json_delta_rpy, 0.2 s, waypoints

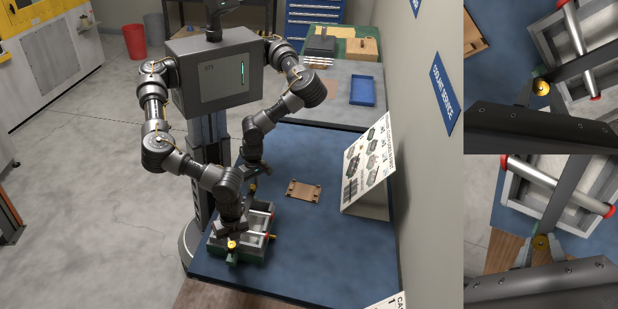R 594 -209 963, 0 0 -100, 10 99 0, 30. L 377 -9 963, 0 0 -100, 12 -99 0, 31. Base. Camera 1289 -518 1954, -71 33 -62, 44 90 -3

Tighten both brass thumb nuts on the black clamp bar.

{"right": {"position": {"x": 1.1, "y": 0.2, "z": -0.1}, "rotation": {"roll": 0.4, "pitch": 0.2, "yaw": -12.0}, "grip": 0.37}, "left": {"position": {"x": 0.5, "y": 0.1, "z": 0.6}, "rotation": {"roll": 0.2, "pitch": 0.2, "yaw": -11.8}, "grip": 0.37}, "base": {"forward": 0.1, "left": 0.0, "turn_left": 0.0}}
